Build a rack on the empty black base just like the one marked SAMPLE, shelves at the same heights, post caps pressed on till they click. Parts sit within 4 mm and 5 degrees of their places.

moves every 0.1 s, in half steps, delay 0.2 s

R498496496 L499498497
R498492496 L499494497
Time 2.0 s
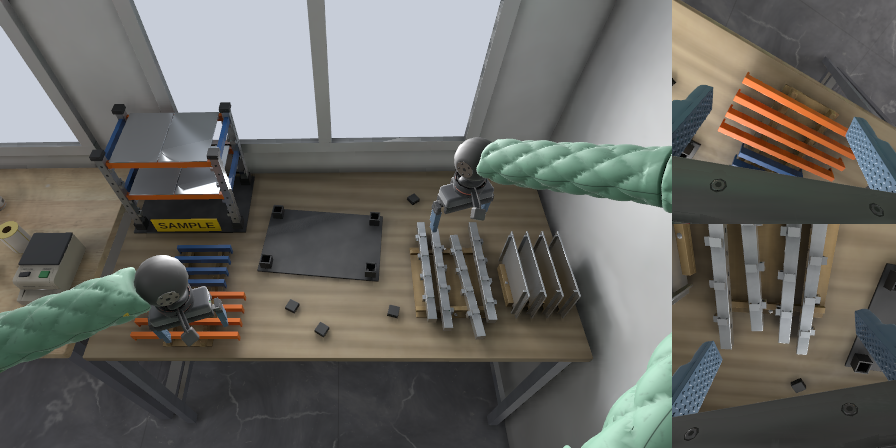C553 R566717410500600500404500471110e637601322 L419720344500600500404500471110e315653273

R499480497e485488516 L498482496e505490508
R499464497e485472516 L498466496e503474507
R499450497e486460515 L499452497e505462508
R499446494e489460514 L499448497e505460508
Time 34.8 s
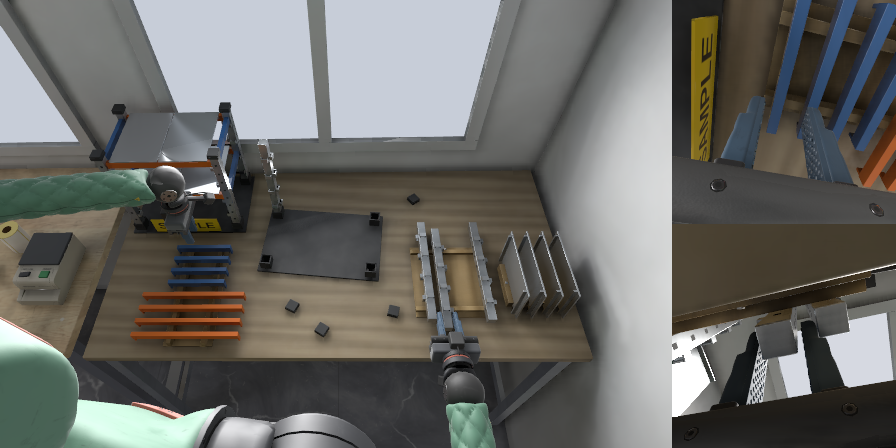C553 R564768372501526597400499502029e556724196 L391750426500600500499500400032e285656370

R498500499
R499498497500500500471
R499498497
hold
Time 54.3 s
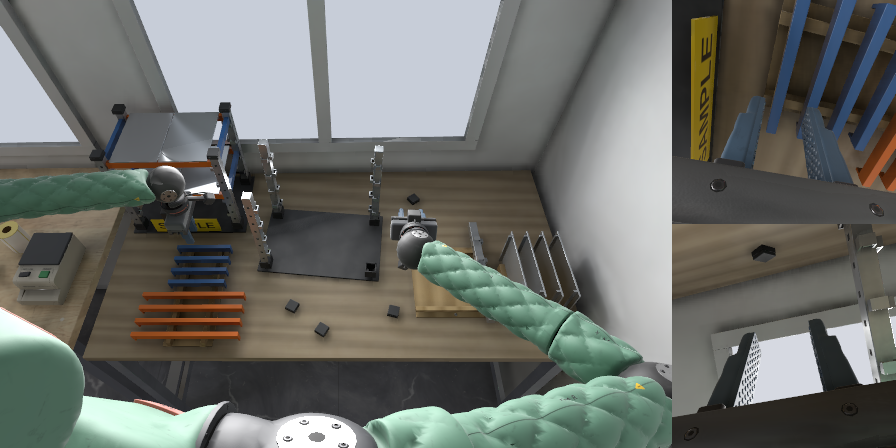C553 R548738431507553584400501507041e614666287 L391750426500600500499500400032e285655369

R597522455476496501500
R597524455475496503500
R597522455473496502500
R594522453474496500500e512454489
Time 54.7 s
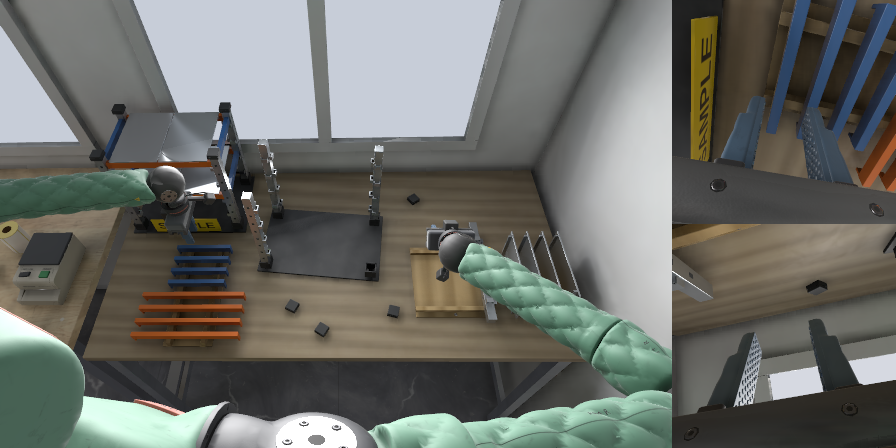C553 R570744422504568573400501504041e620653278 L391750426500600500499500400032e285655369

R591522453476496501500
R576516463480498502500
R557512470483498501500
R530504483
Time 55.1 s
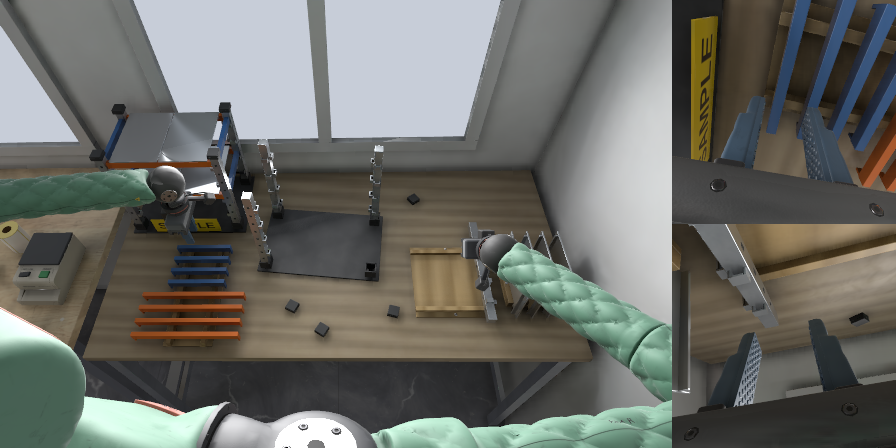C553 R589749413501579561400500502041e623644273 L391750426500600500499500400032e285655369

hold
R499498497
hold
R498500496
R498516489
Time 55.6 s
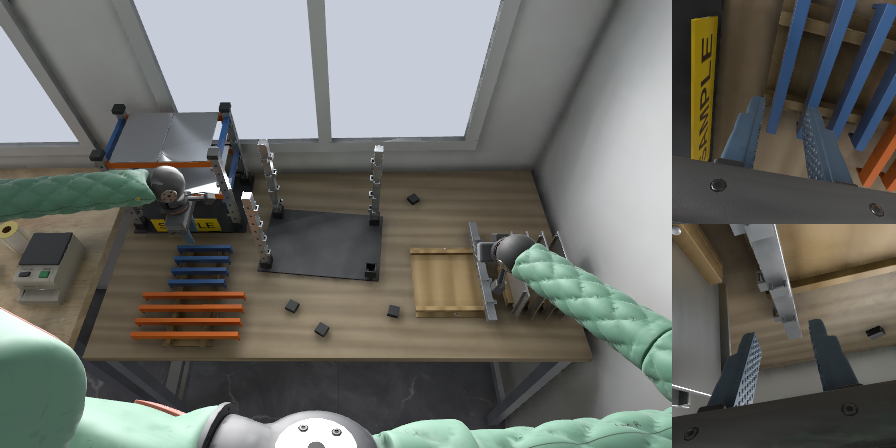C553 R593750411500582558400500501041e623643272 L391750426500600500499500400032e285655369

R497534482
R496550476
R496556476
R496550483
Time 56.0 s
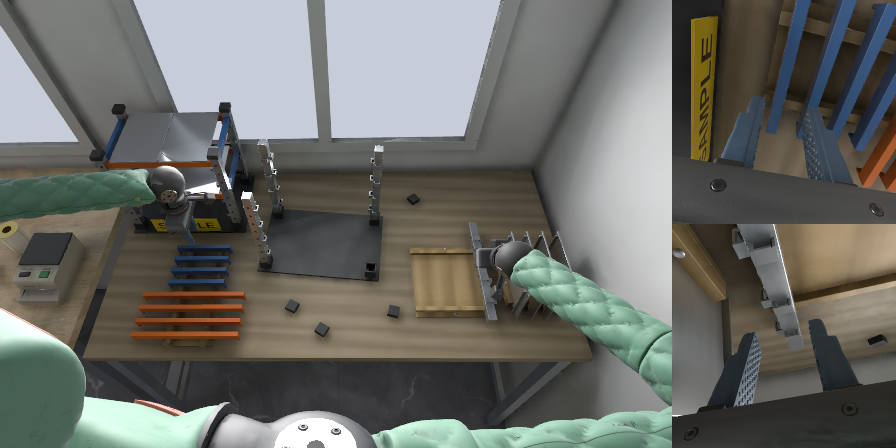C553 R593757408501582557400500501041e623645272 L391750426500600500499500400032e285655369

R496542491
R498530496
R496522495
R498510496
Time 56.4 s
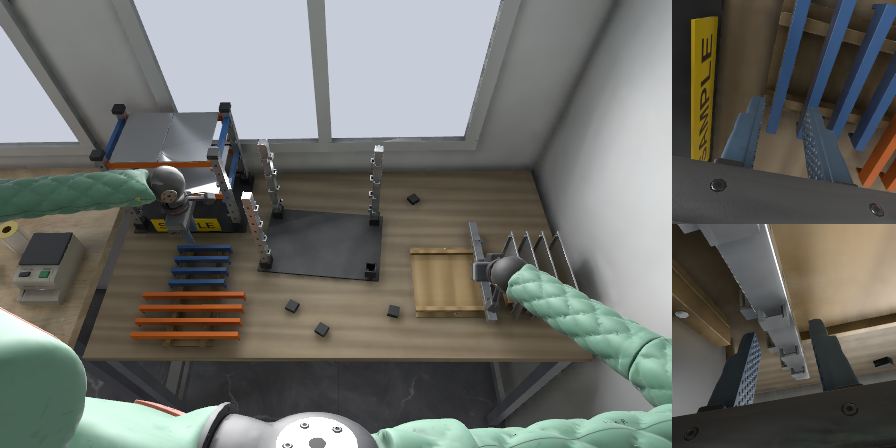C553 R593767406500582558400500501041e622649274 L391750426500600500499500400032e285655369

hold
hold
R497498498500502500460
hold
hold
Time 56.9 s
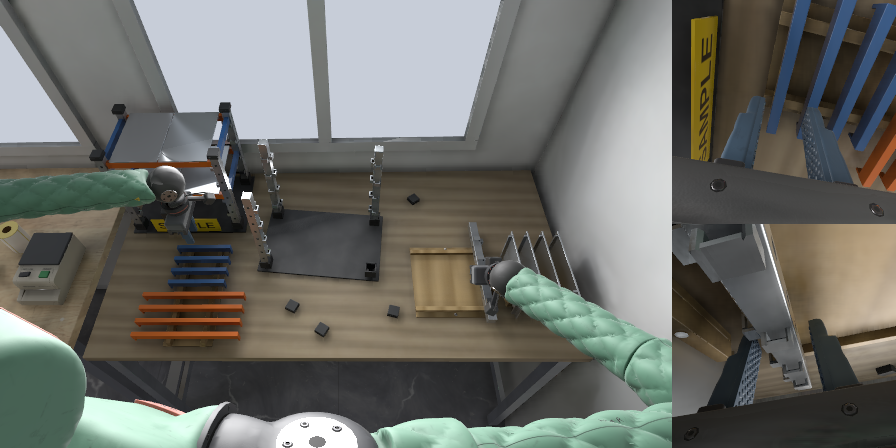C553 R593769406501582558400500501041e621650274 L391750426500600500499500400032e285655369

hold
hold
hold
R498492499
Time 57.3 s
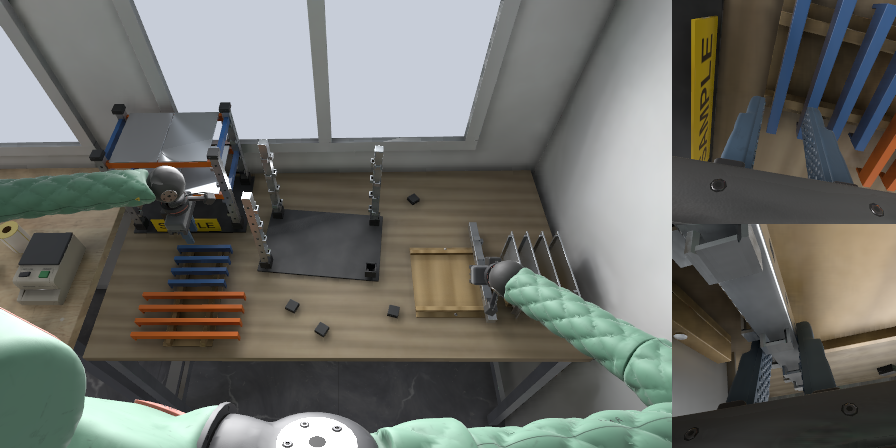C553 R593769406501582558400500502022e621650274 L391750426500600500499500400032e285655369

R497480498
R497462498
R490446496498498499500
R482436495496496495500
R468440491491492492500e502480511
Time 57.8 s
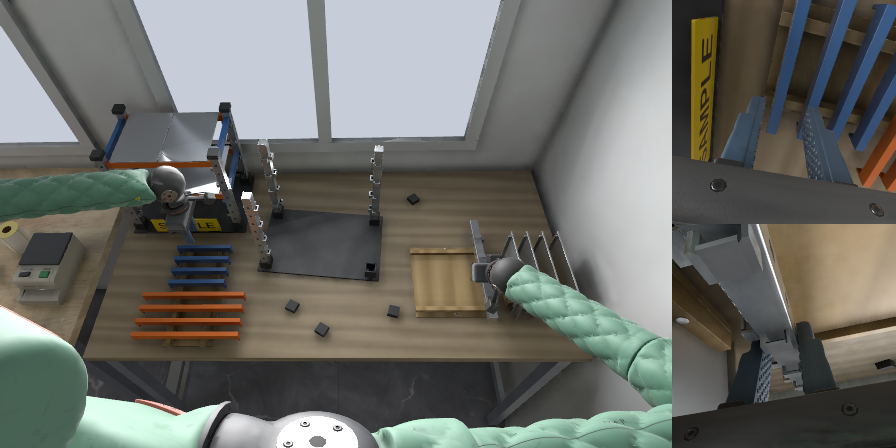C553 R592763406501582557400500501022e622647272 L392750426500600500499500400032e285655369

R455450488487486487500
R448460489480482483500
R447468486477480481500
R446468487476478478500
